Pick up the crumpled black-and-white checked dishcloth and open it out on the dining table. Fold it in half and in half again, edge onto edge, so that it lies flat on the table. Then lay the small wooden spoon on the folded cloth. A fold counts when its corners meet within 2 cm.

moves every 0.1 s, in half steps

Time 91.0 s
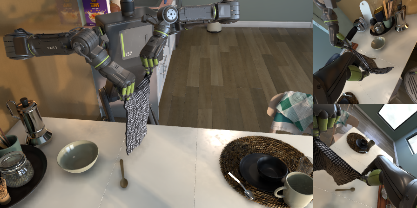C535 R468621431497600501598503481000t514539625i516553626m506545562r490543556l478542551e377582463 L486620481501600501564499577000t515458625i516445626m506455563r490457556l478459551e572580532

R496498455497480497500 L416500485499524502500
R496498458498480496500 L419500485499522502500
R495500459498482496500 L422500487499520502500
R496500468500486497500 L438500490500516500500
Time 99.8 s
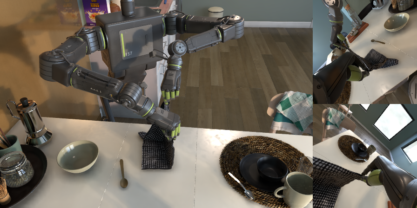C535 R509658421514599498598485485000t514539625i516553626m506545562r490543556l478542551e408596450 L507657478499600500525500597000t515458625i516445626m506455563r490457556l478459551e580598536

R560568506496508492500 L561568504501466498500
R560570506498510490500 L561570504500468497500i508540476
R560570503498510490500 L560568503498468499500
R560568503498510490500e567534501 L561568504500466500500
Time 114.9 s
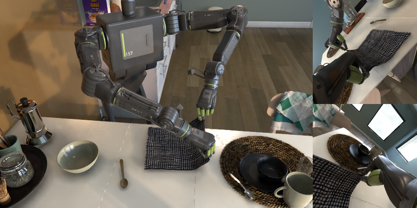C535 R541681422523597494595476478000t514539625i516553626m506545562r490543556l478542551e439615453 L544681481500600501542499591000t516461623i516444624m507455563r490457556l478458551e589594557

L497498500500500500500
hold
hold
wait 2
R496496502 L494496501
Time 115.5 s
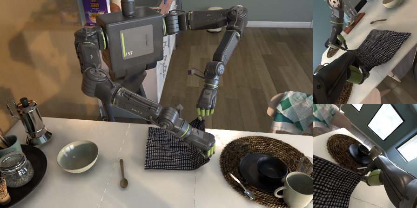C535 R541681422523597494595476478000t514539625i516553626m506545562r490543556l478542551e439615453 L544681480500600501541499591000t516461623i516444624m507455563r490457556l478458551e589594557

R494496501
hold
hold
hold
R482492503500498500500 L480494502500504500500
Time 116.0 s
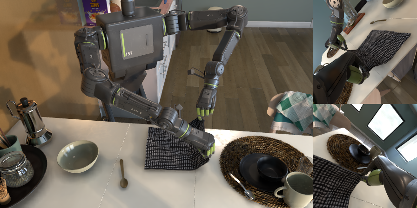C535 R541681422523597494595476478000t514539625i516553626m506545562r490543556l478542551e439615453 L544681480500600501542499591000t516461623i516444624m507455563r490457556l478458551e589593557

R463486503500496500500 L463488503500508500500
R442478504500494503500e448478485 L442480504500512500500e489486473
R427474504500492503500e435478485 L427476504500516500500
R414478504500490503500e418484489 L412480505500520500500
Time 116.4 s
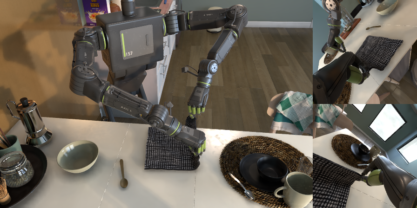C535 R530677422522597495596477482000t514539625i516553626m506545562r490543556l478542551e428611450 L533677481500600500549500587000t516461623i516444625m507455563r490457556l478458551e587591552

R407488506500490503500 L407490506500522500500
R408504504500490500500 L408506504500524500500
R411522504501492498500 L411522504500526500500
R418534505501492498500 L418532505500524500500
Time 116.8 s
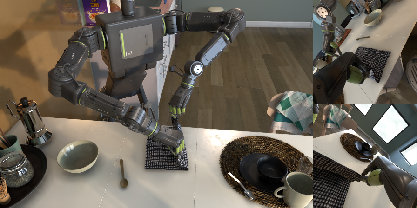C535 R510678423522597497597478488000t514539625i516553626m506545562r490543556l478542551e409613450 L513678481500600501564499577000t516461623i516444625m507455563r490457556l478458551e582593539

R431534505500494497500 L431534505500522500500
R446530505500496497500 L451530506500516500500
R466518503 L468518504499512502500
R485508503500498500500 L483508504
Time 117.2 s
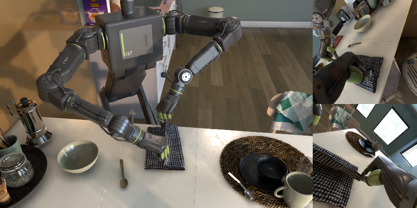C535 R499685423524597497597476491000t514539625i516553626m506545562r490543556l478542551e398619453 L501685481501600501573499568000t517461623i516444625m507455563r490457556l478458551e576599530

hold
hold
hold
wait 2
L502498504
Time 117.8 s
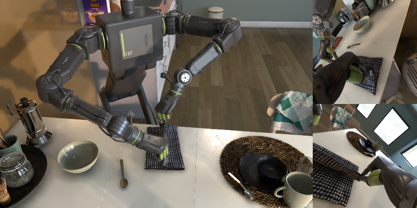C535 R498685423524597498597476492000t514539625i516553626m506545562r490543556l478542551e397620453 L501685481500600500574500567000t517461623i516444625m507455563r490457556l478458551e576599530

R503498503
L503498503
hold
hold
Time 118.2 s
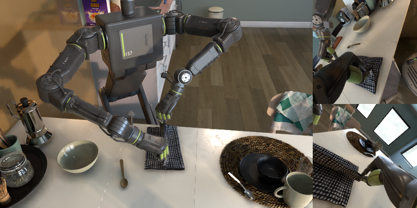C535 R498685423524597498597476492000t514539625i516553626m506545562r490543556l478542551e398620453 L501685482500600500574500567000t517461623i516444625m507455563r490457556l478458551e576599530

hold
R486502504 L485504503500506500500
R472510505500498497500 L468512504500512500500
R456520503499496494500 L449520505500520500500
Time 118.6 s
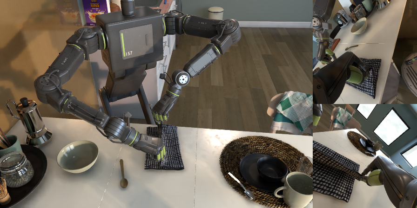C535 R495687424525597498596475493000t514539625i516553626m506545562r490543556l478542551e395621454 L497687482500600500578500563000t517461623i516444625m507455563r490457556l478458551e574600528

R446526502499496494500e456528521 L439526504500524500500
R446526502499498494500e459526521 L442528504500522500500
R456524503499498494500e468526520 L454526506500520500500
R466520503499498494500 L464520506500516500500
